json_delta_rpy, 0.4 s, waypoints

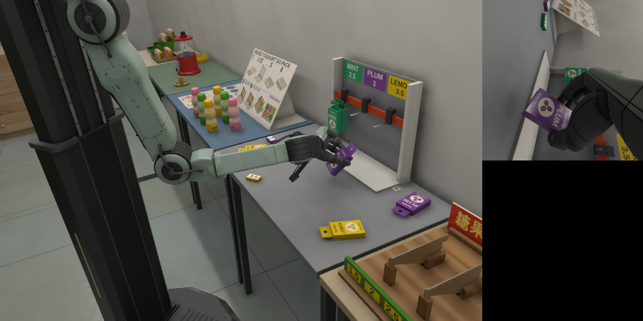R 526 433 102, 60 56 -57, -57 80 19, 51, tips 19 19 149, 31 89 150, 8 89 150, -13 50 69. Base. Camera 807 -652 715, -45 75 -48, 88 47 -10

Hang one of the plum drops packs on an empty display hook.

{"arm": {"position": {"x": -13.1, "y": 43.5, "z": 25.6}, "rotation": {"roll": 11.0, "pitch": -19.7, "yaw": 4.8}, "grip": 0.31, "thumb": {"thumb_x": 0.5, "thumb_y": 11.2, "thumb_z": -1.1}, "index": {"index_x": -0.5, "index_y": -5.3, "index_z": -1.0}, "middle": {"middle_x": -0.2, "middle_y": -5.2, "middle_z": -1.1}, "ring": {"ring_x": 0.0, "ring_y": 0.3, "ring_z": -0.7}}}
